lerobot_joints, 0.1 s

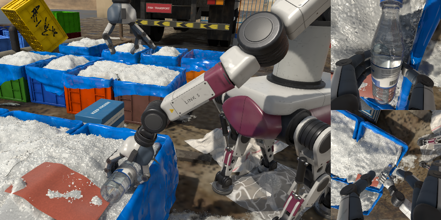R joints 155 43 31 115 97 47 72, 588 -276 656, 0 2 -100, -97 25 1, 48, tips 0 -34 145, 23 101 131, 0 32 146, -23 102 129. L joints 74 -10 107 22 -135 -29 -8, 678 -47 316, 31 -27 -91, -62 67 -41, 58, tips 0 38 145, 23 -37 146, 0 -37 146, -23 -37 146. Torso joints 24. Camera 906 589 809, -46 -80 -38, -88 48 4
{"right_j1.pos": 155.3, "right_j2.pos": 43.1, "right_j3.pos": 30.5, "right_j4.pos": 115.0, "right_j5.pos": 97.3, "right_j6.pos": 46.6, "right_j7.pos": 72.0, "right_grip.pos": 38, "right_thumb_x.pos": 0.0, "right_thumb_y.pos": -33.7, "right_thumb_z.pos": 144.7, "right_index_x.pos": 23.0, "right_index_y.pos": 100.9, "right_index_z.pos": 130.7, "right_middle_x.pos": 0.0, "right_middle_y.pos": 32.3, "right_middle_z.pos": 146.5, "right_ring_x.pos": -23.0, "right_ring_y.pos": 102.4, "right_ring_z.pos": 129.1, "left_j1.pos": 73.7, "left_j2.pos": -9.6, "left_j3.pos": 107.0, "left_j4.pos": 22.4, "left_j5.pos": -135.0, "left_j6.pos": -28.7, "left_j7.pos": -7.8, "left_grip.pos": 46, "left_thumb_x.pos": 0.0, "left_thumb_y.pos": 38.4, "left_thumb_z.pos": 144.5, "left_index_x.pos": 23.0, "left_index_y.pos": -37.3, "left_index_z.pos": 146.4, "left_middle_x.pos": 0.0, "left_middle_y.pos": -37.2, "left_middle_z.pos": 146.2, "left_ring_x.pos": -23.0, "left_ring_y.pos": -37.3, "left_ring_z.pos": 146.2, "t1.pos": 23.5}

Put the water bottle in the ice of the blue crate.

{"right_j1.pos": 155.3, "right_j2.pos": 43.1, "right_j3.pos": 30.5, "right_j4.pos": 115.0, "right_j5.pos": 97.3, "right_j6.pos": 46.6, "right_j7.pos": 72.0, "right_grip.pos": 39, "right_thumb_x.pos": 0.0, "right_thumb_y.pos": -34.1, "right_thumb_z.pos": 144.8, "right_index_x.pos": 23.0, "right_index_y.pos": 103.7, "right_index_z.pos": 127.9, "right_middle_x.pos": 0.0, "right_middle_y.pos": 32.5, "right_middle_z.pos": 146.7, "right_ring_x.pos": -23.0, "right_ring_y.pos": 102.1, "right_ring_z.pos": 129.2, "left_j1.pos": 73.6, "left_j2.pos": -9.5, "left_j3.pos": 107.0, "left_j4.pos": 22.6, "left_j5.pos": -135.1, "left_j6.pos": -28.8, "left_j7.pos": -7.6, "left_grip.pos": 58, "left_thumb_x.pos": 0.0, "left_thumb_y.pos": 48.4, "left_thumb_z.pos": 144.5, "left_index_x.pos": 23.0, "left_index_y.pos": -45.3, "left_index_z.pos": 146.4, "left_middle_x.pos": 0.0, "left_middle_y.pos": -45.2, "left_middle_z.pos": 146.2, "left_ring_x.pos": -23.0, "left_ring_y.pos": -45.4, "left_ring_z.pos": 146.2, "t1.pos": 23.6}
